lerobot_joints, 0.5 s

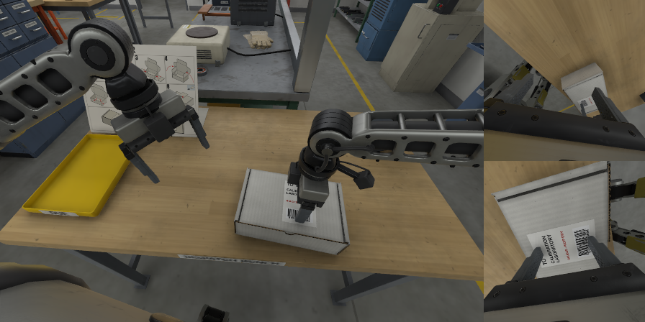R joints 89 23 -106 106 -96 74 -10, 386 -49 887, 1 0 -100, -100 -7 -1, 85. L joints 49 62 -38 128 91 -99 112, 340 214 1004, 2 -26 -97, 80 -57 17, 110. Torso joints 433. Base. Head 16 49. Camera 114 21 1303, 64 18 -75, 27 -96 0
{"right_j1.pos": 89.2, "right_j2.pos": 23.2, "right_j3.pos": -106.5, "right_j4.pos": 105.5, "right_j5.pos": -96.1, "right_j6.pos": 73.8, "right_j7.pos": -10.5, "right_grip.pos": 77, "left_j1.pos": 48.7, "left_j2.pos": 62.2, "left_j3.pos": -37.9, "left_j4.pos": 128.3, "left_j5.pos": 91.5, "left_j6.pos": -98.9, "left_j7.pos": 112.2, "left_grip.pos": 100, "t1.pos": 432.6, "forward.pos": 0.0, "left.pos": 0.0, "turn_left.pos": 0.0, "pan.pos": 15.5, "tilt.pos": 48.7}

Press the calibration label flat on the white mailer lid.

{"right_j1.pos": 90.4, "right_j2.pos": 23.8, "right_j3.pos": -106.0, "right_j4.pos": 107.6, "right_j5.pos": -96.9, "right_j6.pos": 74.1, "right_j7.pos": -9.3, "right_grip.pos": 77, "left_j1.pos": 48.7, "left_j2.pos": 62.3, "left_j3.pos": -37.8, "left_j4.pos": 128.4, "left_j5.pos": 91.6, "left_j6.pos": -98.9, "left_j7.pos": 112.2, "left_grip.pos": 100, "t1.pos": 432.2, "forward.pos": 0.2, "left.pos": 0.0, "turn_left.pos": 0.0, "pan.pos": 15.5, "tilt.pos": 48.7}
